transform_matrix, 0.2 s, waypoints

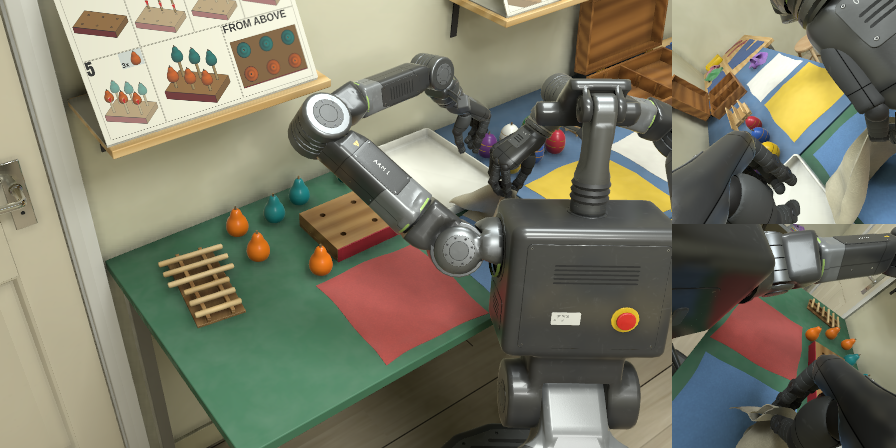R 312 87 153, 0 -1 -100, -42 91 -1, 0, tips 15 39 123, 21 53 127, 5 55 125, -13 47 122, -28 49 109. L 459 155 168, -1 0 -100, -42 91 0, 13, tips 14 -30 124, 22 -59 128, 4 -58 126, -13 -59 123, -28 -87 110. Base. Camera -971 414 1083, 78 2 -62, 2 -100 0
right matrix: -0.910 -0.415 0.002 0.312 -0.415 0.910 -0.009 0.087 0.002 -0.009 -1.000 0.153; gripper: 0.000; thumb: 0.015 0.039 0.123; index: 0.021 0.053 0.127; middle: 0.005 0.055 0.125; ring: -0.013 0.047 0.122; little: -0.028 0.049 0.109
left matrix: -0.908 -0.419 -0.011 0.459 -0.419 0.908 -0.001 0.155 0.010 0.004 -1.000 0.168; gripper: 0.013; thumb: 0.014 -0.030 0.124; index: 0.022 -0.059 0.128; middle: 0.004 -0.058 0.126; ring: -0.013 -0.059 0.123; little: -0.028 -0.087 0.110
base: 0.000 0.000 0.000

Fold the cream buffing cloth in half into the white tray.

right matrix: -0.909 -0.416 -0.003 0.312 -0.416 0.909 -0.003 0.087 0.004 -0.002 -1.000 0.153; thumb: 0.021 0.075 0.104; index: 0.019 0.029 0.114; middle: 0.005 0.045 0.120; little: -0.027 0.049 0.109
left matrix: -0.893 -0.441 -0.088 0.454 -0.439 0.898 -0.046 0.160 0.099 -0.002 -0.995 0.162; gripper: 0.061; thumb: 0.014 -0.007 0.124; index: 0.022 -0.084 0.127; middle: 0.004 -0.086 0.125; ring: -0.013 -0.083 0.122; little: -0.027 -0.087 0.109
base: 0.001 -0.001 0.000
